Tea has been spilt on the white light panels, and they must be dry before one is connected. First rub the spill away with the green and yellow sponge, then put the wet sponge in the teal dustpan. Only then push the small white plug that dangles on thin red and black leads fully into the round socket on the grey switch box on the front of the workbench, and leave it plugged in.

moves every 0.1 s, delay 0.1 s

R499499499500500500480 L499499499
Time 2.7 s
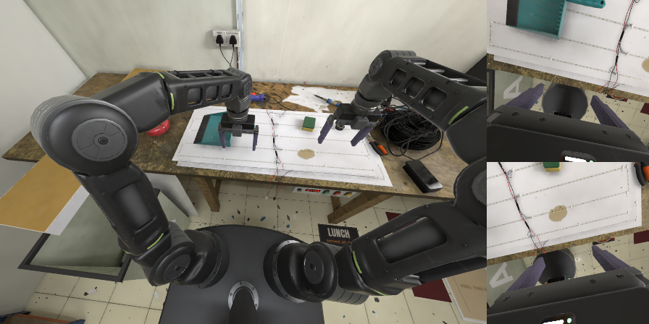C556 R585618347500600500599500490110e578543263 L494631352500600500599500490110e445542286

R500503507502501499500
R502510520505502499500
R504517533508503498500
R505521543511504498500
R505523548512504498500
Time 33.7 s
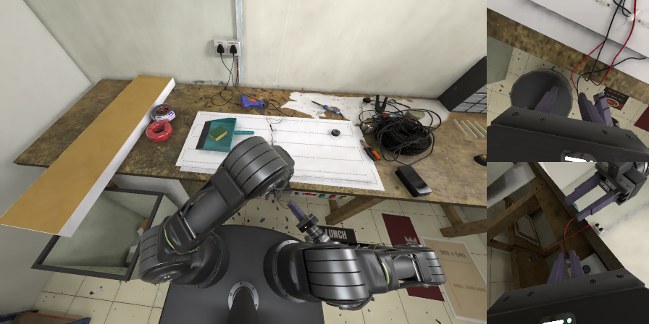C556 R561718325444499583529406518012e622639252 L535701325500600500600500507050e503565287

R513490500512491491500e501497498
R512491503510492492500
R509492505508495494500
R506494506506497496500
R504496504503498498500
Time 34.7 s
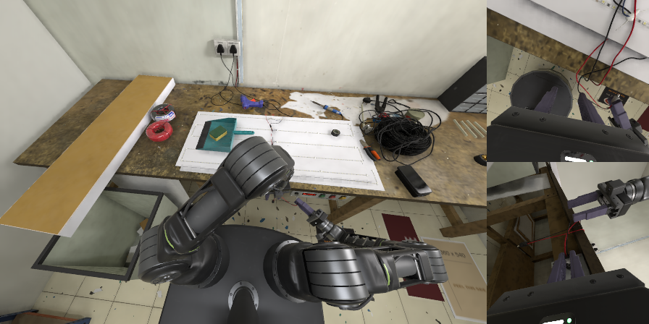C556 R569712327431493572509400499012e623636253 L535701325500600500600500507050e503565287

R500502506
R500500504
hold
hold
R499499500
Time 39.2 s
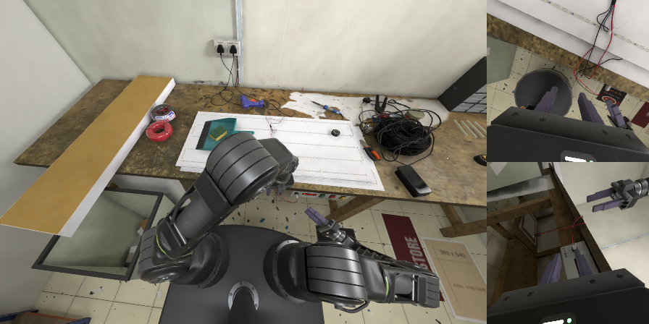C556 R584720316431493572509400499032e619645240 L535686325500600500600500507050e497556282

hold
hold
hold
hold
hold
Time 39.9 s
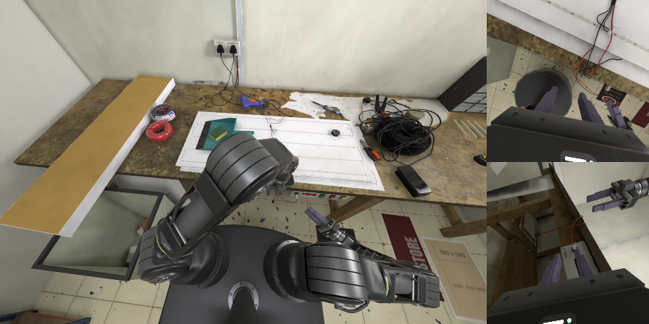C556 R584720316431493572509400499032e619645240 L535686325500600500600500507050e497556282

done
